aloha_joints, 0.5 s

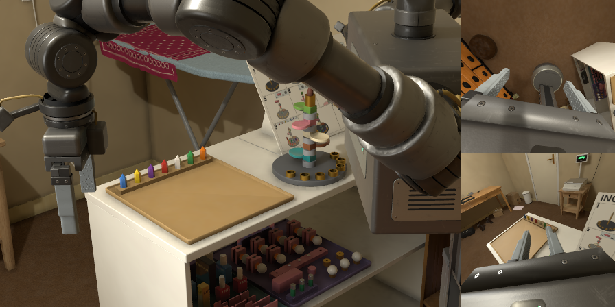R joints 77 135 -125 98 26 35 -98, 179 -738 1071, 95 -5 -31, -5 -100 0, 32. L joints 136 26 -129 91 -74 40 146, 547 285 1221, 0 0 -100, 0 -100 0, 110. Torso joints 796. Camera 310 1188 1688, 3 -91 -40, -100 -2 -3
[2.369, 0.460, -2.258, 1.589, -1.298, 0.692, 2.546, 1.00, 1.336, 2.357, -2.173, 1.709, 0.447, 0.614, -1.708, 0.29, 0.796]

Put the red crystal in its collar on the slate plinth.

[2.370, 0.460, -2.259, 1.586, -1.298, 0.694, 2.543, 1.00, 1.107, 2.101, -1.849, 1.954, 0.143, -0.124, -1.511, 0.26, 0.795]
